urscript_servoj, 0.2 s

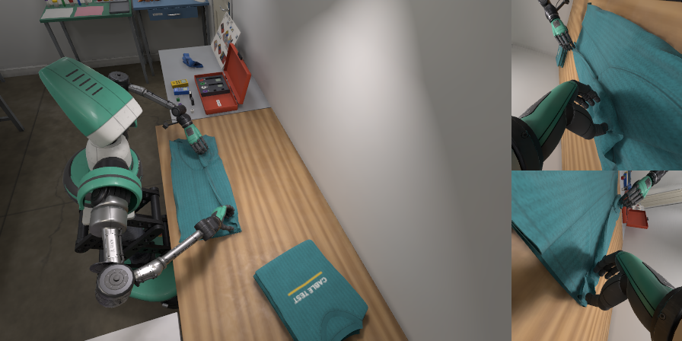R joints -43 85 32 127 101 -26 -87, 451 -251 34, 63 0 -77, 0 100 0, 46, tips 15 17 124, 21 78 125, 4 78 125, -12 78 122, -28 81 109. L joints 54 91 -60 131 102 -38 -71, 411 224 49, 42 1 -91, 1 100 1, 47, tips 15 -16 125, 21 -78 126, 4 -78 126, -12 -78 122, -28 -80 110. Torso joints 203. Base. Camera 321 -899 1100, 23 63 -74, 95 -31 4
servoj([-0.7578, 1.4800, 0.5525, 2.2111, 1.7563, -0.4512, -1.5185]) # right
rq_move(133) # right
set_thumb([0.015, 0.017, 0.124]) # right
set_index([0.021, 0.078, 0.125]) # right
set_middle([0.004, 0.078, 0.125]) # right
set_ring([-0.012, 0.078, 0.122]) # right
set_little([-0.028, 0.081, 0.109]) # right
servoj([0.9413, 1.5897, -1.0555, 2.2806, 1.7798, -0.6604, -1.2342]) # left
rq_move(131) # left
set_thumb([0.015, -0.016, 0.125]) # left
set_index([0.021, -0.078, 0.126]) # left
set_middle([0.004, -0.078, 0.126]) # left
set_ring([-0.012, -0.078, 0.122]) # left
set_little([-0.028, -0.080, 0.110]) # left
set_torso([0.203])
set_base([0.000, 0.000, 0.0000])

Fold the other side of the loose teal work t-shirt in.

servoj([-0.7557, 1.4578, 0.5634, 2.2218, 1.7429, -0.4726, -1.5114]) # right
rq_move(130) # right
set_thumb([0.015, 0.016, 0.124]) # right
servoj([0.9427, 1.5979, -1.0538, 2.2882, 1.7836, -0.6597, -1.2332]) # left
rq_move(130) # left
set_middle([0.004, -0.078, 0.125]) # left
set_base([0.000, 0.000, -0.0001])
